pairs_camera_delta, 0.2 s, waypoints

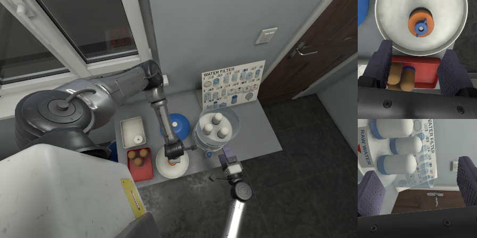R 217 162 732, -24 -82 52, -5 -53 -85, 94. L -22 196 836, 0 36 93, 6 93 -36, 60. Base. Head 60 69. Camera 1819, 0 -36 -93

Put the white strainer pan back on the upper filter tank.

R: position x=+0 y=+0 z=+0 rotation rx=+0.0 ry=+0.1 rz=+0.0 | L: position x=-16 y=+28 z=+42 rotation rx=+0.0 ry=-1.3 rz=-3.3 | base forward=+0 left=+0 turn_left=+0.0 | head pan=-0.1 tilt=+0.0
